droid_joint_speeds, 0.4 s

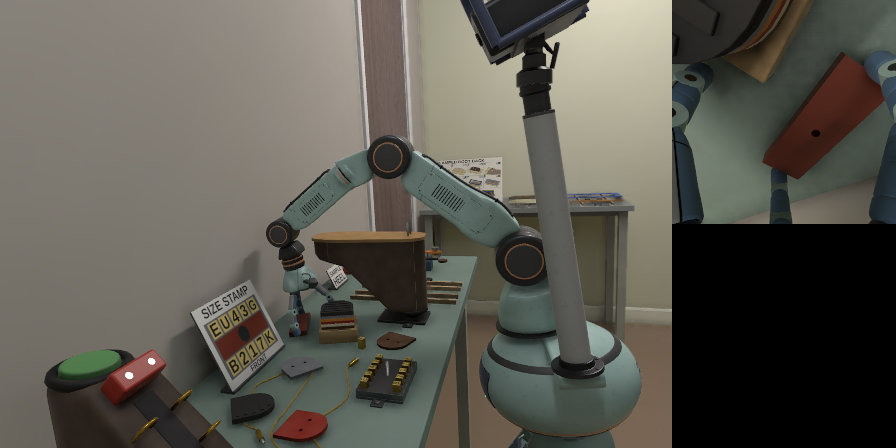R joints 2 36 83 -3 65 -14, 510 -30 25, -20 -5 -98, 95 24 -21, 135, tips 0 -70 150, 70 33 146, -70 34 146. Torso joints 276. Base. Camera 89 1107 485, 27 -95 -17, -96 -26 -8

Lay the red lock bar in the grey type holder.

[-0.02, -0.12, -0.05, 0.01, 0.16, 0.00, 0.15, 0.000, 0.000, 0.000, 0.000, 0.000, 0.000, 0.000, 0.000, 0.000, 0.000, 0.000, 0.000, 0.000]
